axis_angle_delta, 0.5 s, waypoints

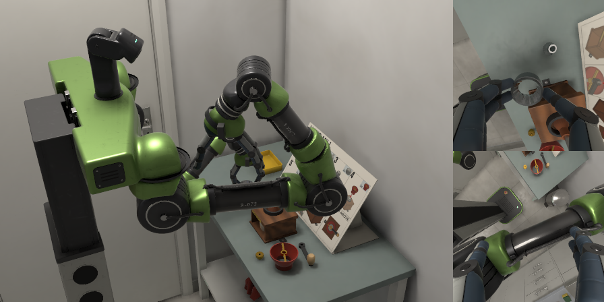R 245 -232 1385, 5 1 -100, 84 -54 4, 126, tips 0 -75 146, 12 74 147, -12 74 147. L 517 288 907, -1 0 -100, 92 -39 -1, 44, tips 0 30 145, 12 -31 147, -12 -31 146. Base. Camera -143 -1225 2103, 30 79 -54, 92 -38 -4

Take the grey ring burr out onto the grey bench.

right position: 0.0 0.0 0.0
left position: -0.5 1.2 -9.5; rotation: 0.05 -0.09 0.99 5.0; gripper: 2.9; thumb: 0.0 -1.3 -0.4; index: 0.0 1.3 -0.3; middle: 0.0 1.0 -0.2
base: 0.0 0.0 0.0
